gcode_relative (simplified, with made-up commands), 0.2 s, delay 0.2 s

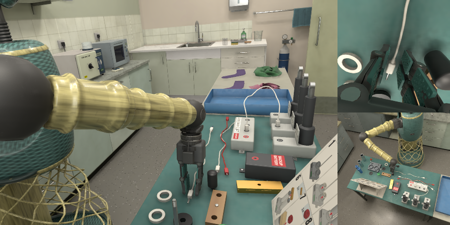R 648 -338 23, -7 -17 -98, 93 -37 0, 25. Camera 572 -953 519, 4 93 -36, 99 -8 -9

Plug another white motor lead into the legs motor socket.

G91 G1 X0.2 Y0.2 Z-0.6 A0.2 B-0.1 C0.0 S7.5
